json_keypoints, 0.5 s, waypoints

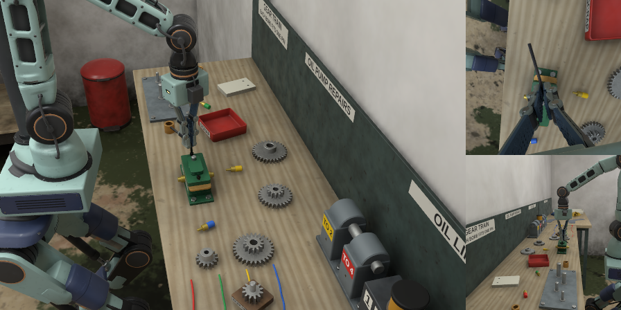R 359 -17 101, 0 0 -100, 83 56 0, 4. Base. Camera 387 -1051 814, 6 80 -60, 100 -8 0
{"arm": {"points": [358.6, -17.4, 221.4, 348.6, -23.8, 101.4, 368.5, -10.3, 101.4]}, "base": [0.0, 0.0, 0.000]}

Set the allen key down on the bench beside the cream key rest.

{"arm": {"points": [374.0, 18.3, 244.4, 365.9, 13.1, 124.4, 382.5, 24.2, 124.4]}, "base": [-0.2, -0.2, 0.000]}
